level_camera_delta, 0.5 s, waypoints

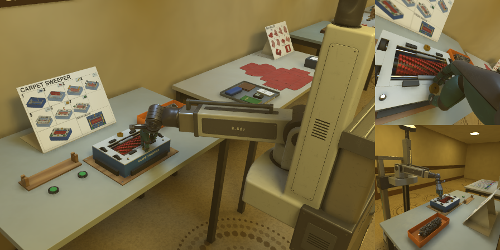R -116 827 1317, -1 100 0, -26 -1 97, 32, tips 15 24 122, 24 71 123, 6 71 123, -9 32 78, -18 32 70. Base. Camera 912, 4 48 88, 100 -8 0

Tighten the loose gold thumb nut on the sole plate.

R500500500500500500474t502521494i499487498m500488497r500499497l501500498 B500500500
